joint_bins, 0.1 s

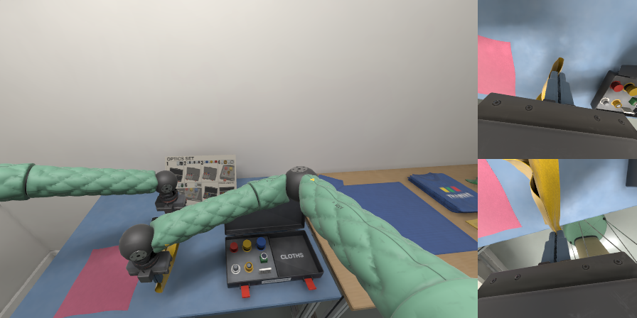R joints 74 -2 -102 111 -110 85 -69, 416 279 185, 0 0 -100, 8 -100 0, 2. L joints 90 57 -115 116 78 -68 -114, 654 298 185, 0 0 -100, 8 -100 0, 2. Torso joints 858. Base. Camera 154 10 837, 83 2 -55, 2 -100 0

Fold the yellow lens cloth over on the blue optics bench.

129 130 129 131 129 129 128 5 129 126 129 129 129 126 130 11 128 128 128 128
